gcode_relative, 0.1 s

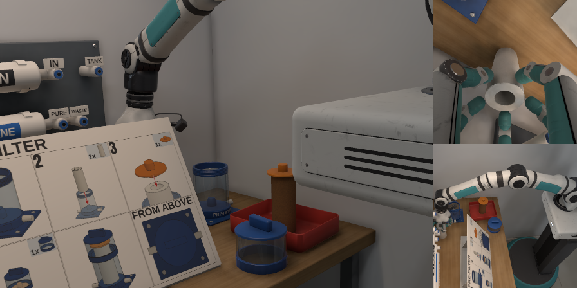R 808 13 127, 12 6 -99, 27 96 9, 58, tips 0 -37 145, 34 -11 145, 22 30 145, -21 29 145, -35 -11 145. Camera -154 575 403, 75 -63 -20, -65 -76 -4

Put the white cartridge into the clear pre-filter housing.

G91 G1 X-0.4 Y0.0 Z-1.8 A0.0 B0.0 C0.0 S58.4
